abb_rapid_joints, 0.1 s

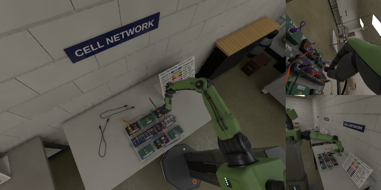R joints -58 82 66 76 -8, 257 -499 1062, 60 24 -76, -11 97 22, 1, tips 16 34 124, 17 56 126, 7 45 63, -10 43 56. Torso joints 921. Base. Camera 505 -210 2116, -11 -41 -91, -98 22 2
MoveAbsJ [-58.0,82.5,66.0,75.5,-7.5], vmax, fine, tool0;
g_MoveTo 1.3;
Set_thumb [16.1,34.4,124.2];
Set_index [16.8,56.0,125.8];
Set_middle [6.6,45.3,62.8];
Set_ring [-10.0,42.8,55.7];
Set_torso [921.5];
Set_base [0.0,0.0,0.0];

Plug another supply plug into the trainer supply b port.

MoveAbsJ [-62.0,80.2,68.9,74.1,-19.5], vmax, fine, tool0;
g_MoveTo 0.2;
Set_thumb [17.0,46.4,120.2];
Set_index [18.1,44.2,121.6];
Set_middle [6.6,45.3,62.2];
Set_ring [-10.0,42.9,55.6];
